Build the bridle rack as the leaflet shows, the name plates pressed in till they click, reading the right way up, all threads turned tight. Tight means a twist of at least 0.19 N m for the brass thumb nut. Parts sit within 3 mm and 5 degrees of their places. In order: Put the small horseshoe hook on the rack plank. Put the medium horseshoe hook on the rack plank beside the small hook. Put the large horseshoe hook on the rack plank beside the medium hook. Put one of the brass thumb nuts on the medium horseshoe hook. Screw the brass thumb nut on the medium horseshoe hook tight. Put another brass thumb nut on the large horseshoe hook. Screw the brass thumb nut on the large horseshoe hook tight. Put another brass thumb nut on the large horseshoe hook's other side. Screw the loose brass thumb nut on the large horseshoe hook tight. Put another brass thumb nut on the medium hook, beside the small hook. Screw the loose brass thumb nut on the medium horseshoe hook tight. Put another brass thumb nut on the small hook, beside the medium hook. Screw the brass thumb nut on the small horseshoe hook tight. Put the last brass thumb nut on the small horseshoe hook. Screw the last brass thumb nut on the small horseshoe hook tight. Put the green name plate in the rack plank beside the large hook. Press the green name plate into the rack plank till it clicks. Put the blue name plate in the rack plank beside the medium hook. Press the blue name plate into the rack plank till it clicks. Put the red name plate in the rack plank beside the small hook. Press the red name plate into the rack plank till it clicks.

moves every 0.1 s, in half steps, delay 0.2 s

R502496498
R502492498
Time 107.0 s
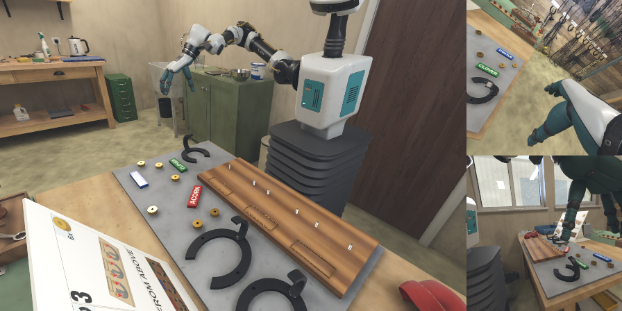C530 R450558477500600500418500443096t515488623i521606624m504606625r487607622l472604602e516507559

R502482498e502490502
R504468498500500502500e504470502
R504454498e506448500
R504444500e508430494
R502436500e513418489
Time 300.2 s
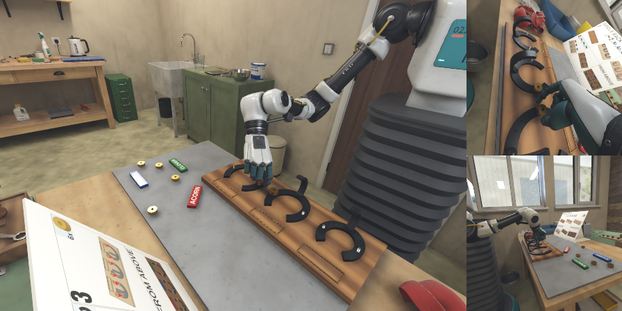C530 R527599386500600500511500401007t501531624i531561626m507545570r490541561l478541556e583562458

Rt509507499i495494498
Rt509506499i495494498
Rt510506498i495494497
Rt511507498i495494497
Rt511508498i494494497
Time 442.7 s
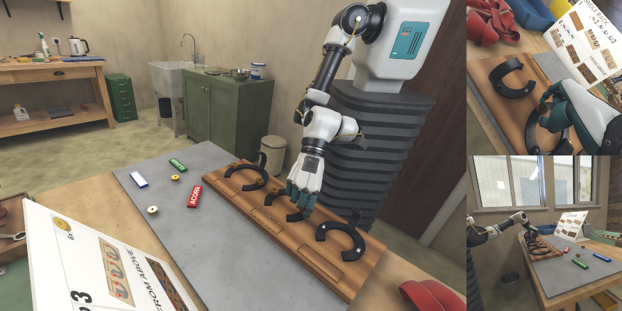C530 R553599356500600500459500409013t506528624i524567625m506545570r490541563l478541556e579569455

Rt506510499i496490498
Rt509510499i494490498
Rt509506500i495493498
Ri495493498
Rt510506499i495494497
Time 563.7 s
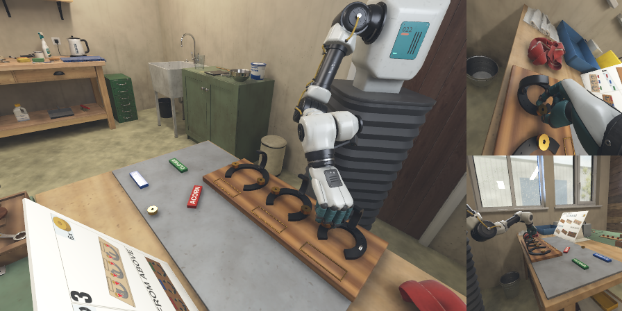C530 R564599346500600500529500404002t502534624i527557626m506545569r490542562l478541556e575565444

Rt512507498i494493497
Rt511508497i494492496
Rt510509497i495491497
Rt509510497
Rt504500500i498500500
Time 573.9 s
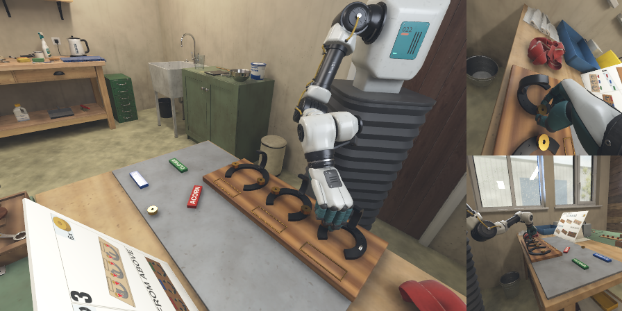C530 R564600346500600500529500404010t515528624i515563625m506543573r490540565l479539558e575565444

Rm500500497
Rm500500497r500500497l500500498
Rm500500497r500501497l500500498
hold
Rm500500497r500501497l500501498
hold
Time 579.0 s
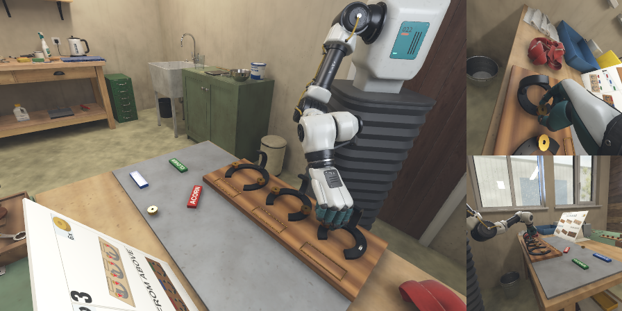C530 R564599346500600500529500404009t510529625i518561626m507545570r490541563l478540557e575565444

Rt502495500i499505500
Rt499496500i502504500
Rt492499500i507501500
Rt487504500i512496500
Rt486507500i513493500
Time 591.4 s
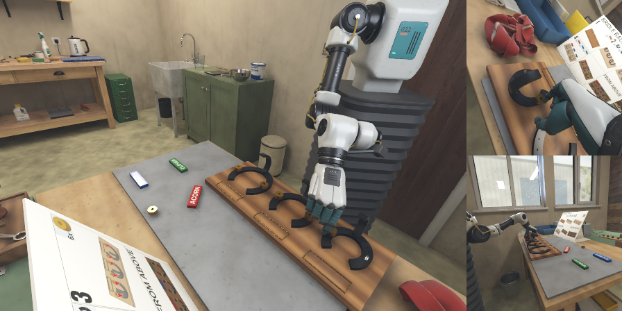C530 R562600346498600500474500403021t515522624i514573626m506544574r490540566l479539560e588568445

R508494500500444498500i502498500
R510496502500460498500i502497500
R510496502500476498500t496501501i502496500
Rt492502501
Rt490502500i503495499
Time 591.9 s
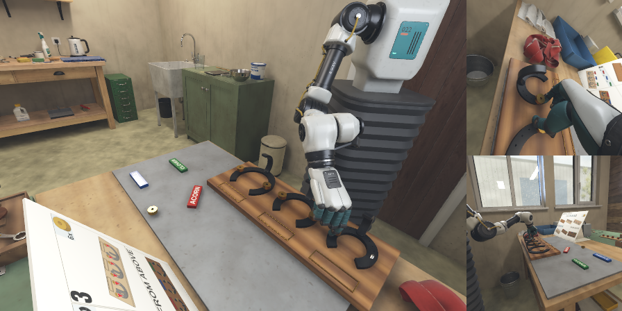C530 R563600345499600500525500403021t522522624i514572625m506544574r490540566l479539560e577565444

R510498502t488502499i503495499
Rt487502499i503494499
Rt485502499
Rt484502499
Rt483502498
R510498498t482502498i504493499
R527498483498492498500t481502498
R539496472t480502497
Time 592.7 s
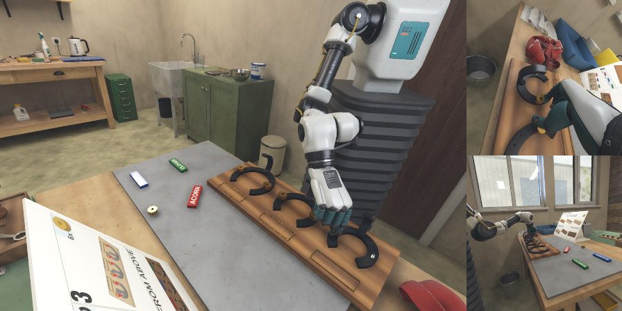C530 R563599345499600500527500404020t522523625i514572625m506544574r490540566l479539560e576565444

R539498476t481502497
Rt498500500
Rt510498502i499502501
R500496502500498500500t512498502i497505501
Rt509501501i497504501
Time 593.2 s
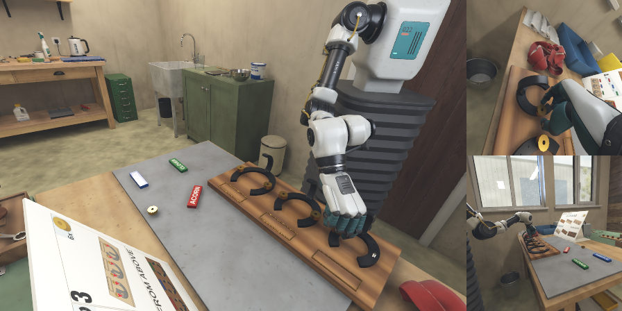C530 R569600341500600499529499404014t502525622i518565624m506544574r490540566l479539560e581564439

Rt504505500i498497500
Rt502505500
Rt501505500i500495500
Rt500499500i500495500
Ri500495500
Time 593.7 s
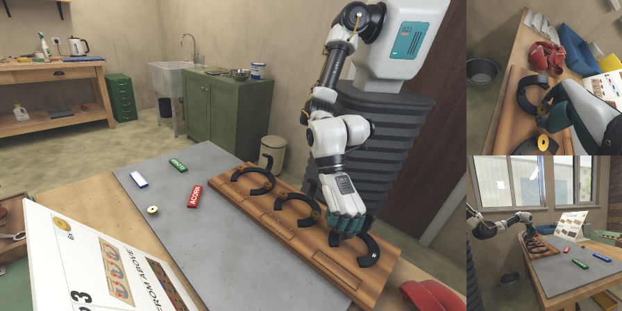C530 R568600341500600500530500405014t515526624i515567625m506544574r490540566l479539560e580564439

Ri500495500
Rt501507499i501494498
Rt502517496i503485494m500500497r500500497l500500498
Rt503526492i504477490l501500497
Rt503527491i504476490m500500497r500500497
R502496502500510500500m500500497r500500497l501501497
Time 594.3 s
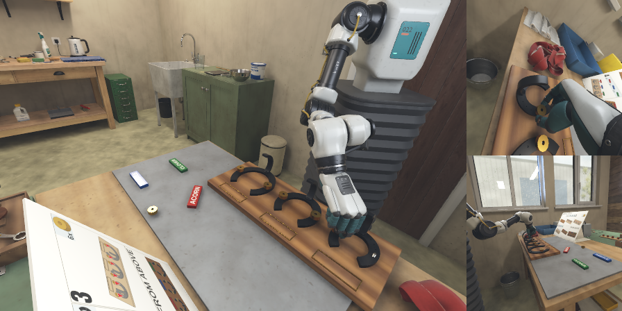C530 R568600341500600500530499405011t514527624i516561625m506544573r490540566l479539559e580564439

R502496502500524500500i504476489m500500497r500500497
R502496502500536500500t504525491m500500497r500500497l500500498
R502496502500540500500t505525491m500500497r500500497l500500498
R498496500500542502500t509525491i502477490m500500497l500500498
R496496500500544502500t512526491m500500497r500501497l500501498
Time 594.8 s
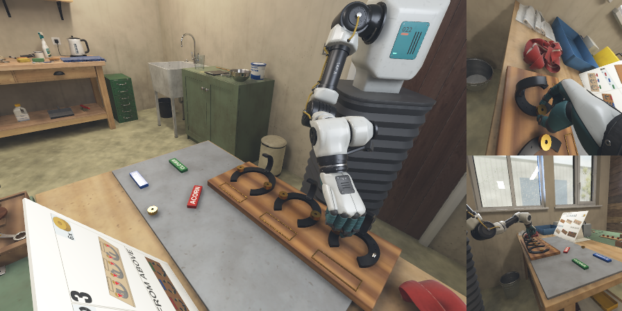C530 R569600341501600500518500402008t511529624i517560625m506544568r490540561l479540555e583565440

R498494502500538500500
R504494500500526500500t511526491i491479490m500501498l500501498
R506494500500518500500t512525491i490478489m500501498r500501499
R504494500500514502500
R498496500500514502500t518526490i498477489r499501499l500501499
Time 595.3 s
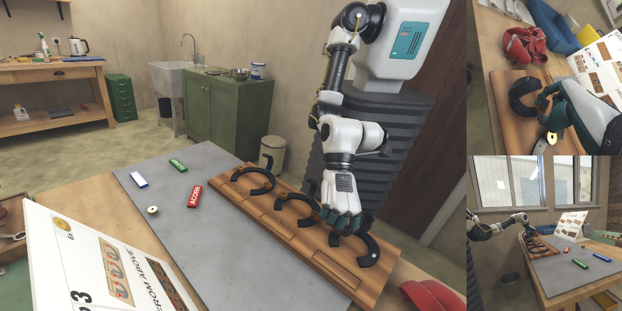C530 R568600341501600500488500401005t510530623i529557624m507544564r490541557l479540552e590567441

R494496502500514502500t511525490i501479490r499501499
R492496504500522502500t502521492i502479491
R496496508500530500500t493507498
R498494508500538502500r500501500
R496496508502542502500t493508497i503482491
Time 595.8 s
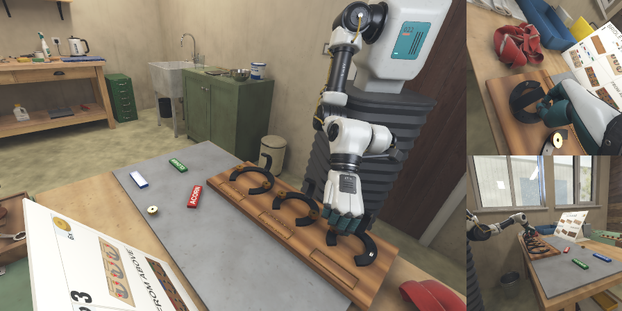C530 R569600340501600499475500403000t526548618i519551622m507545563r490542556l478542551e593568440

R496496508502542502500t494509497
R496496508502542502500i504481491
R496496508502542502500t491491505i499507502m500499512r500497510l501497509
R496496508502534502500t490492505i499507502
R496496508502520502500
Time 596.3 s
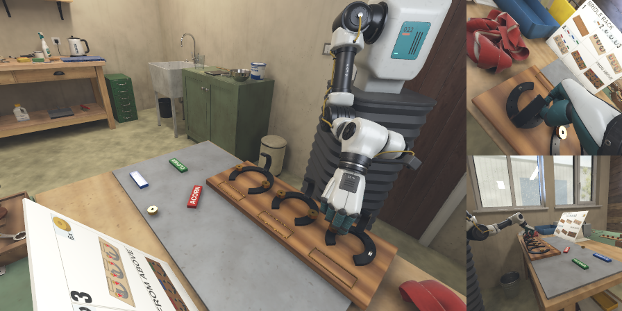C530 R569600340501600499446500416000t525548619i517551623m507545563r490543556l478542551e600567438

Rt493498502
R496500506t494499501i500499500
Rt495507497i502489496m500500498r500500499l500501499
Rt496516492i503480491m500500497r500500497l501500497
R502496502500500500500t497520490i504476489m500500497
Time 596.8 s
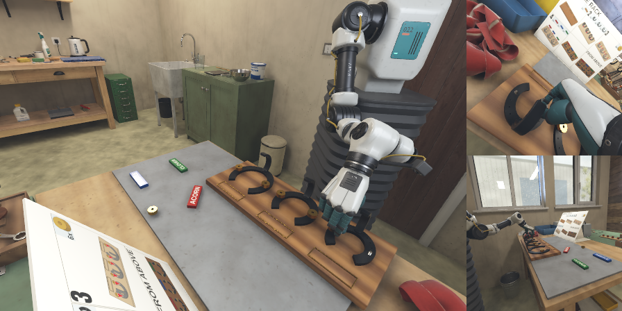C530 R569599341501600499434500425000t521543624i516558625m507544575r490540566l479539560e602566437

Rm500500497r500500497l501500497
Rm500500497r500500497l501500497
Rm500500497
Rm500500497r500500497l500500498
Rm500500497r500501497l500500498
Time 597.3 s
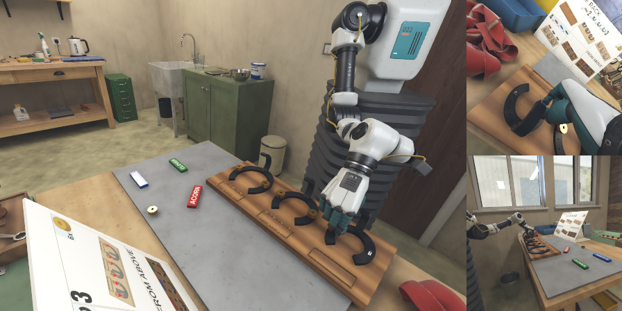C530 R568599340501600499433500425000t522548622i517555625m507544570r490540562l479539556e603566436

Rt493495503i499503501m500499506r500500504l500500503
R502494504t493494503i499504501r500502505l499501505
R502488504t493488503i498508501l500500506
R502482504t494480502i499511500r500500502l500500503
R500472504t494476501i499512500r500499501
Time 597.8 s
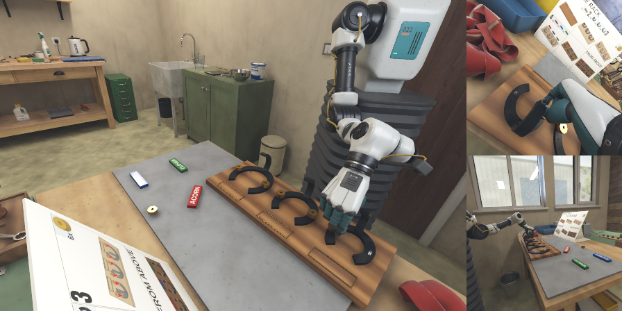C530 R569599340501600499433500425000t521547623i516557625m507543571r490540561l479539555e603566436

R500468504t496479500r500499501
R500472502t499490499r500500501
R502482500t500497500r500500501
Rt500501500
hold
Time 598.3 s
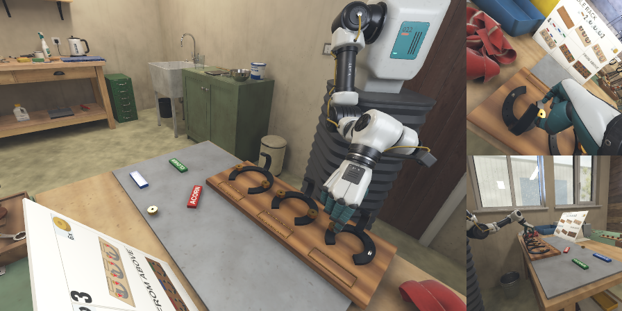C530 R569594341501600499433500425021t515521624i515571626m507543574r490540565l478539559e603566435

hold
R502496502500488500500t500501500i500499500
R502498504500474500500
R498498506500454502500t500501500
R498498508500438502500
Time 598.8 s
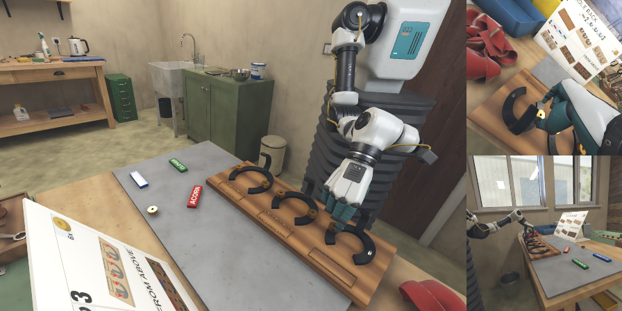C530 R569593341501600499435500424020t515522624i515571626m507543574r490540566l479539559e602566435

R498498508500428500500
R498498508500426500500
R498498506500424500500
R498498506500426500500
R500504506500430500500
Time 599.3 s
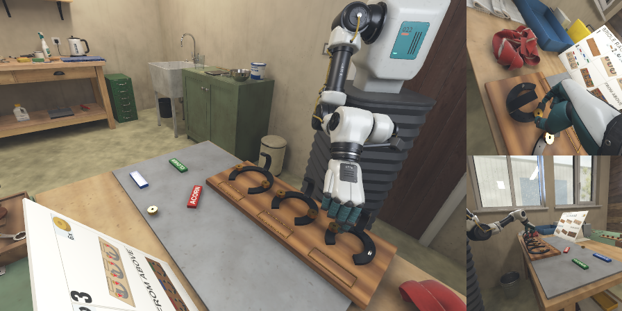C530 R568594342500600500478500403019t515523624i515571626m507543574r490540566l479539559e591567440

R500510506500440500500
R500518504498462500500
R502522502
R502522502
R504512502
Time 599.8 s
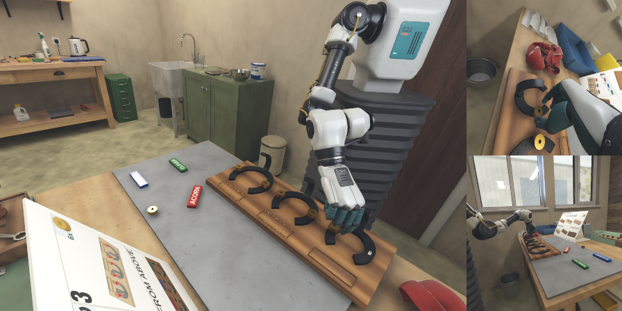C530 R567596343500600500529500404019t515523624i515571626m507543574r490540566l479539559e579564440

R502504502500500500500
R502500502
hold
hold
hold
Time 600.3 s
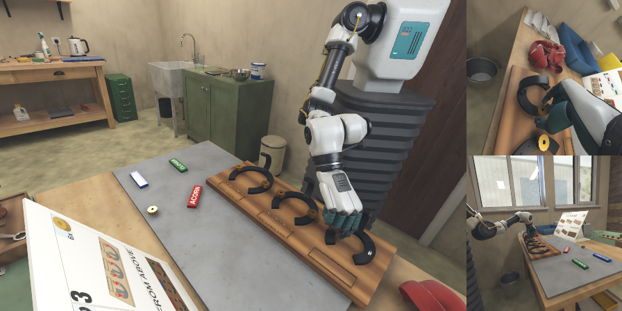C530 R567600343500600500530500405019t515523624i515571626m507543574r490540566l479539559e579565441

hold
R500496500502500500500
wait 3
Rt500504500i500494500
hold
Rt500504500i500493500
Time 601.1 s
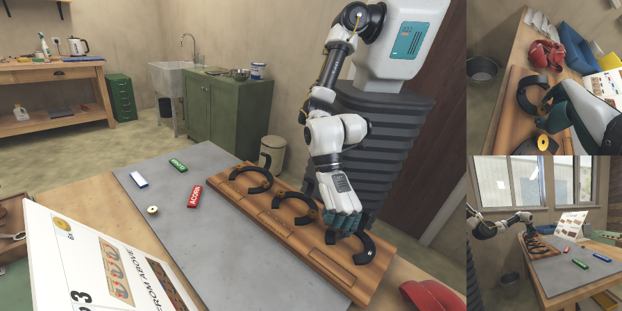C530 R567599343500600501530501405019t515523624i515571626m507543574r490540566l479539559e579564440

Rt500504500i501493500
Rt500501500i501493500
Rt500504499i501494498
Rt501514496i502485494m500500498r500500498l500500498
Rt502524492i504477490m500500497r500500497l501500497
R502496504500502500500t503526491i505475489m500500497
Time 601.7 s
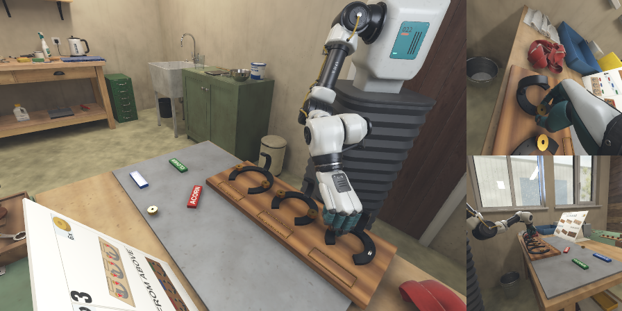C530 R567599343500600500530500405011t515527625i515563627m507543574r490540566l479539559e579564440

R502496504498516500500t503526491m500500497r500500497l501501497
R500496502498530500500m500500497r500500497
R500496502500540500500m500500497l500500498
R502496502500542500500t506525491m500500497r500500497l500500498
R504496502500542500500t505523492i504477491m500500497l500500498
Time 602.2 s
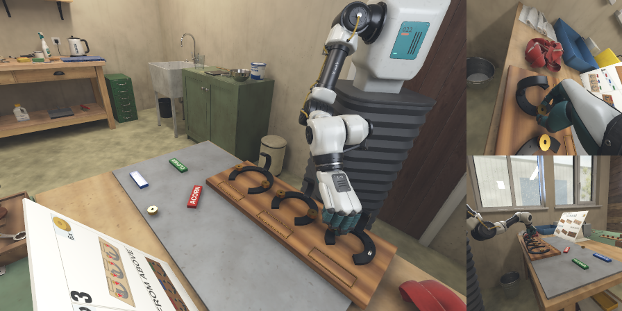C530 R567600343500600500521500402009t513529624i515561625m507543570r490540562l479540555e580565441

R504496502500542500500t506525491i505476490m500500497r500501497l500501498
R504496502500542500500m500500497l500501498
R506496502500544502500m500500497
R506496502500544502500t509525491m500501498r499501498l500501499
R506496502500542500500
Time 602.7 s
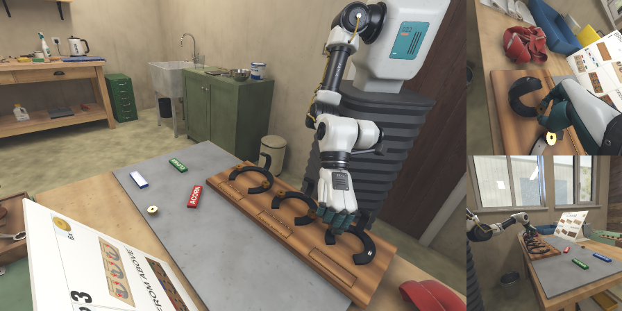C530 R566600343501600500488500401007t511530624i515560625m507544566r490541558l479540552e588567442

R506496500500542500500
R506496500502542500500t513524491m499501499r500501499
R506494500502534500500
R506494500500524500500
R510494498498516498500t512523492r500501500
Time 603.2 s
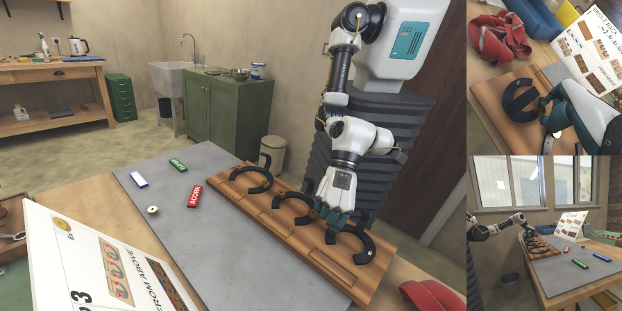C530 R566600343500600500455500411007t508530623i516560625m507545563r490542556l478541551e596568441

R510494496498514500500t503516494i503484493
R508494496500514500500
R508496496500516500500t501497503i499506504m500498512r500497510l501498508
R506496496500524498500t502498503i499505503
R506498498500532498500t502499503i499503503
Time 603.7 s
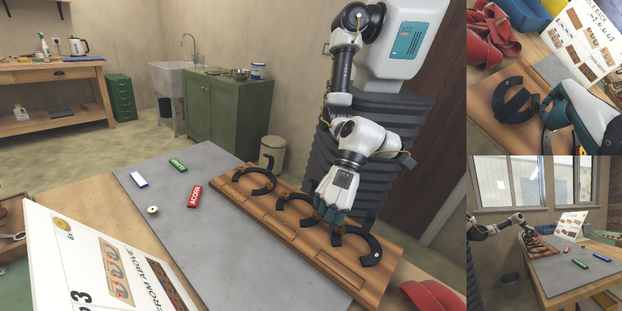C530 R566599343499600500442500419000t513540621i517549622m506545563r490543556l478541551e599568439

R506498498500540500500t503503501i500499501
R506498500500542500500t503505501i500501500
R506498498500542500500t504505499i501494498
R504498498500534500500t505514495i503484494m500500497r500501498l500500499
R504498496500520500500t506524489i504475489r500500497l500500497
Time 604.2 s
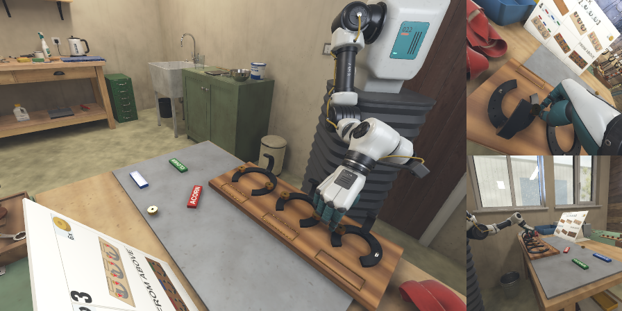C530 R566599343500600500423500437000t511539624i516553626m506543574r490540566l479539559e603566436

Rt507526488i504474487m500500497
Rm500500497r500500497
Rt508521490m500500497r500500497l501501498
R504496502500500500500m500500497l501501498
Ri504477488m500500497r500500497l501501498
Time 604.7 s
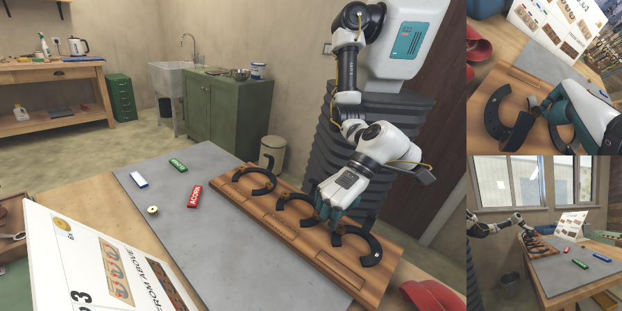C530 R566599343500600500414500450000t509545622i518548625m506543571r490540563l479540557e605565433

Rt509519491m500500497l500500498
Rt509517492i504478488m500500497r500501497l500500498
Rt509518493m500500497l500500498
Rm500500497r500501498l500501498
R506496500t508512495i504484492m500500497r500501497l500501498
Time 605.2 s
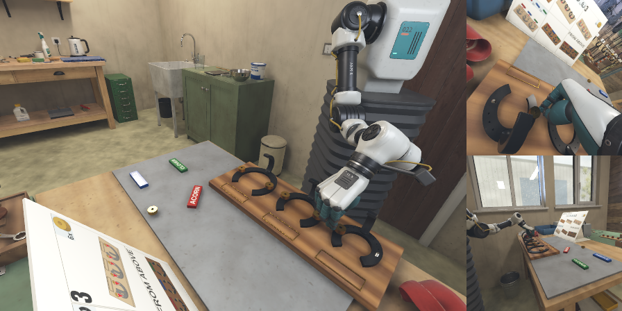C530 R565599343500600500413500450000t508549620i518545624m506544566r490540559l479540553e605565433

Rt507505499i503491497m500500497l500501498
R506494500t506501500i502496498
R506488500t505493502i500502501m500500502r500499502l500499501
R508480498t502480503i495516503m500499505r500499506l501499503
R506470498t502473502i496525502m500499510r500499510l501498505
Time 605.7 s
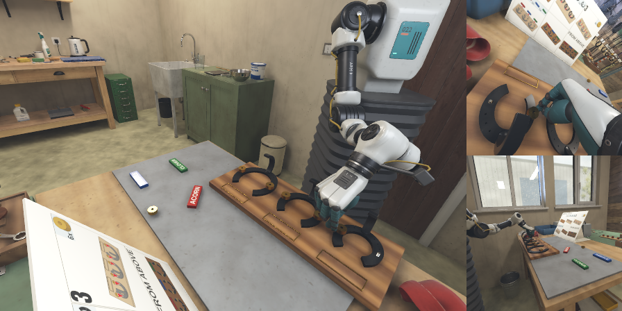C530 R565599344499600500413500450000t511550621i524545624m506544562r490542555l478542550e604565433

R502468500i497526502m500501508l501498508
R500472502t501487500i498515499m500500506
R500480504i498506499m500500503
Rt501499500m500500502r500500501
hold
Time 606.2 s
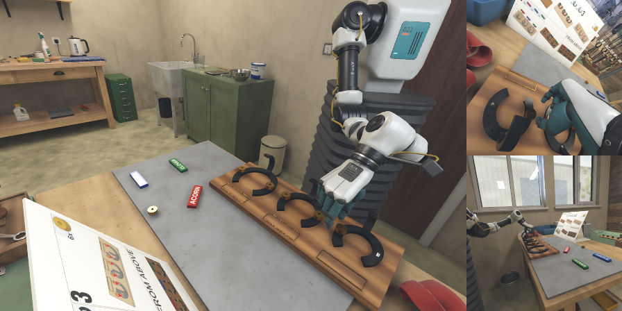C530 R566594343500600500414500450020t513523623i517572627m506544572r491540565l479539558e605564432

Rt501500501
Rt501501501i499499499
Rt501500501i499498499
R502496500500494500500t501502500
R504496500500484500500t501501500
R506498500500468500500
R508498500500450500500
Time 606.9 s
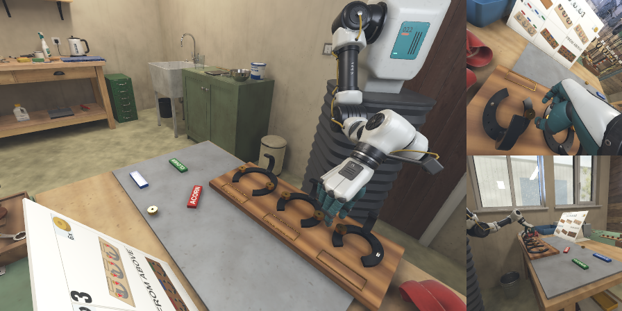C530 R566593343500600500414500449020t514522624i515571625m506544574r491540566l479539560e605564432

R510498500500436500500
R510496498498430500500
R510498500498430500500
R510498498498430500500
R510498500500430500500
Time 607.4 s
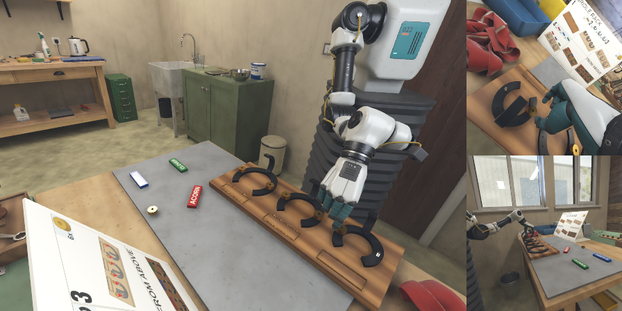C530 R568594343500600500446500416019t515523624i515571625m506544574r491540566l479539560e600567437

R510498498500430500500
R510498498500430500500
R510498498500430500500
R510502498500436498500
R508510500500446498500
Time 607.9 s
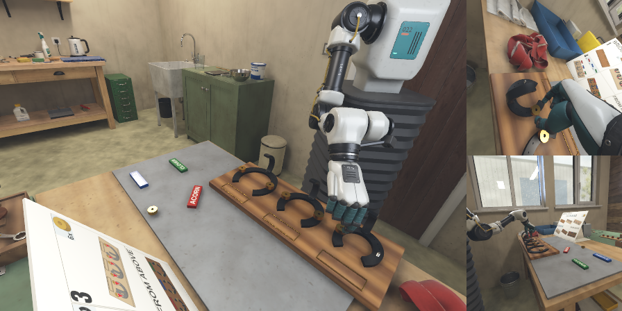C530 R569594342499600500494500400019t515523624i515571625m506544574r491540566l479539560e589567440

R506518500500466498500
R504520502498484500500
R504518502
R502512502
R502506502500500500500
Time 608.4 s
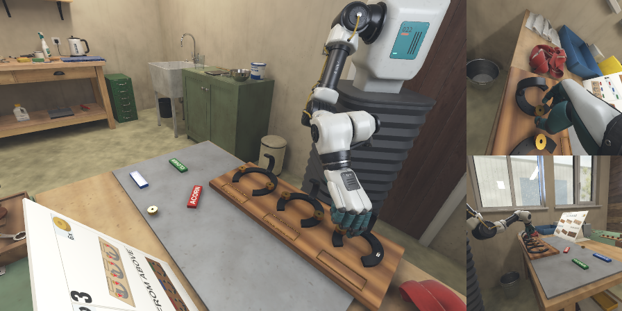C530 R571598342500600500531500405019t515523624i515571625m506544574r491540566l479539560e582564439

hold
hold
hold
Rt500505500i500496500
hold
Rt500505500i500496500
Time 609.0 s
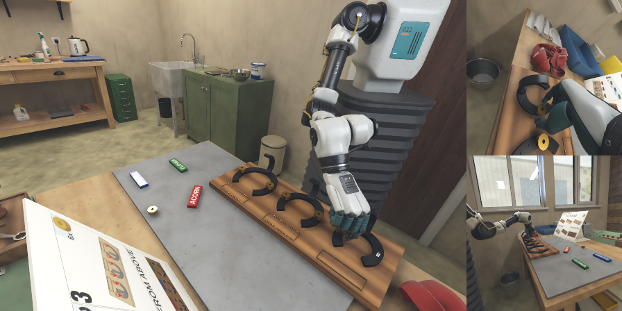C530 R571599342500600500532500405019t515523624i515571625m506544574r491540566l479539560e582565440

Rt500504500i500495500
Rt500504500
Rt500499500i500495500
Rt500501500i500499500
R502498500t501512497i502489497m500500498r500500498l500501499
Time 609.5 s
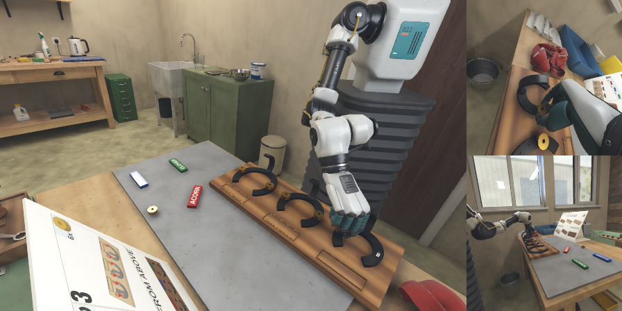C530 R571599342500600500531500405011t515528625i515564626m506544574r491540566l479539560e582565440

Rt502522493i503481493m500500497r500500497l500500497
Rt503527490i504476490m500500497
R502496500500504500500m500500497r500500497l501500497
R502496500500516500500t504526490i504476490m500500497r499500497
R502496500500532500500t503526490m500500497l501501498
R504496500500540500500m500500497r500500497l500500498
R506496500500542500500
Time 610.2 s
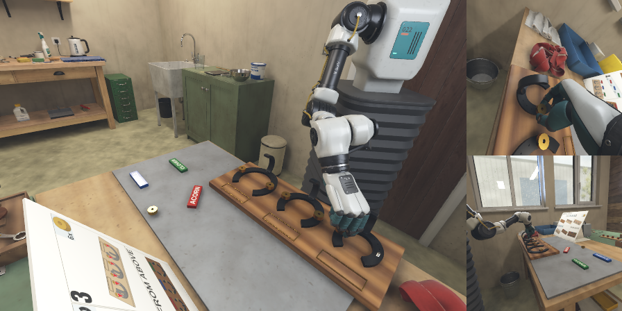C530 R570600342500600500528500404008t515530624i518562625m506544570r490540562l479539556e582565440

R506496500500542500500t505526490m500500497r500501497l500500498
R504496500500542500500t508526490i497476489m500500497l500501498
R504496500500542500500
R502496500500542502500t512526490m500501498r500501498l500501499
R498496500502544502500t516527490i501477490m500501498l500501499
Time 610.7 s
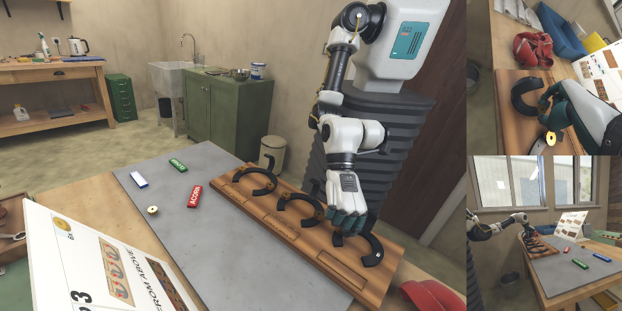C530 R570600342501600500496500400006t510531624i522561625m506544565r490541558l479540553e590567441

R502496500500540500500i503478491r500501499
R506496500500532500500i504480492r499501499l500501499
R508496500500522500500
R508496500500518500500
R508496500500516500500t515526490i502479492r500501500
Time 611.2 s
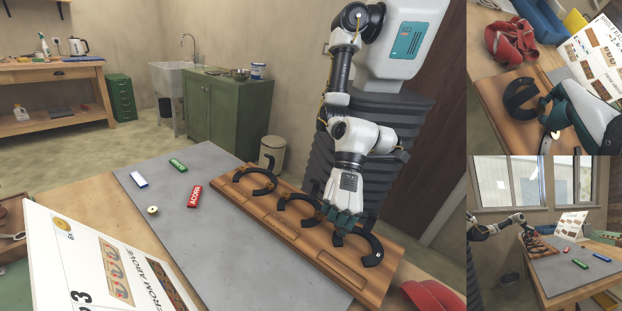C530 R569600342500600500465500406007t510531624i516560624m506545563r490542556l478541551e597568440

R508496498500514500500
R508496498500516500500
R508496498500526500500t516526490i501478491
R508496498500534500500
R510496498500532498500t517526489
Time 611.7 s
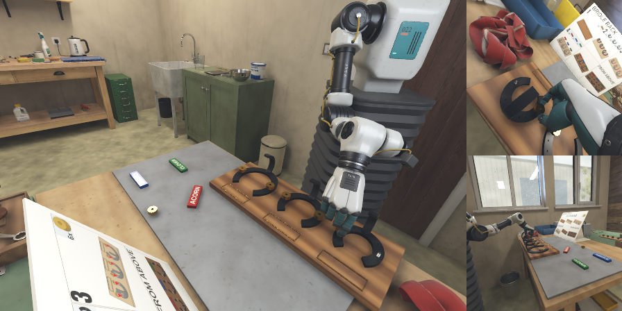C530 R569600342499600500455500411006t511531624i519561625m506545563r490543556l478542551e600568440

R512494495498522498500t513524490i502481492
R506492494498516500500t498516494i502489495
R504494494500514500500t496515494
R504494496500514500500t497517493i503487494
R504496498500512500500t495496503i498508504m500499505r500498504l501498504
